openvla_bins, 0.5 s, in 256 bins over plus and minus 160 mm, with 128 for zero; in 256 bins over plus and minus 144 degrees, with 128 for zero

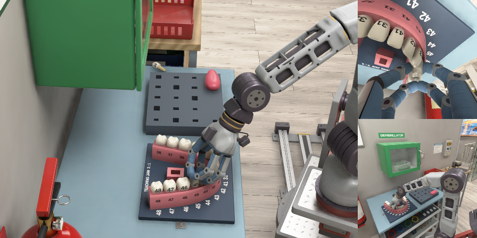R 48 140 1495, -49 81 31, 48 55 -69, 13, tips 19 -15 145, 18 15 145, -18 5 143, -18 -5 143. Base. Camera 1100, 3 -80 -60

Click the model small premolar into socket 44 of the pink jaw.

128 137 134 128 128 128 0 128 136 121 128 118 116 128 118 117 128 137 117 128 128 128
